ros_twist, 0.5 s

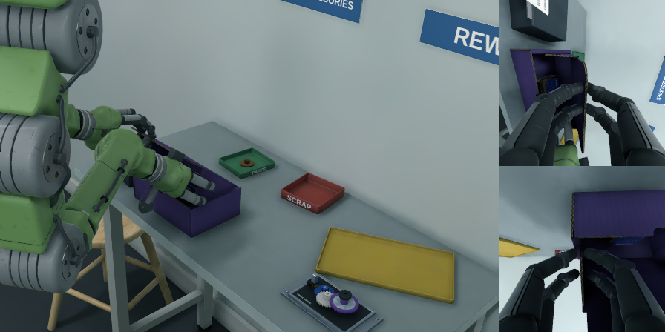R 443 -53 905, 79 3 -62, -5 100 0, 9, tips 18 -13 146, 18 11 146, -18 12 146, -18 -12 147. L 387 80 996, 90 4 -44, 44 2 90, 0, tips 18 10 146, 18 -4 146, -18 -4 145, -18 10 145. Base. Camera -231 -930 1581, 59 64 -48, 75 -66 5

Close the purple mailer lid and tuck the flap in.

right_twist: {linear: {x: -0.042, y: -0.006, z: 0.031}, angular: {x: 0.00, y: 0.00, z: 0.00}}
right_gripper: {position: 0.022}
right_thumb: {thumb_x: 0.000, thumb_y: -0.007, thumb_z: 0.000}
right_index: {index_x: 0.000, index_y: 0.010, index_z: 0.000}
right_middle: {middle_x: 0.000, middle_y: 0.011, middle_z: 0.000}
right_ring: {ring_x: 0.000, ring_y: -0.008, ring_z: 0.000}
left_twist: {linear: {x: 0.000, y: 0.000, z: 0.000}, angular: {x: 0.00, y: 0.00, z: 0.00}}
left_gripper: {position: 0.000}
left_thumb: {thumb_x: 0.000, thumb_y: 0.000, thumb_z: 0.000}
left_index: {index_x: 0.000, index_y: -0.002, index_z: 0.002}
left_middle: {middle_x: 0.000, middle_y: -0.002, middle_z: 0.002}
left_ring: {ring_x: 0.000, ring_y: 0.000, ring_z: 0.000}
cmd_vel: {linear: {x: 0.000, y: 0.000}, angular: {z: 0.000}}
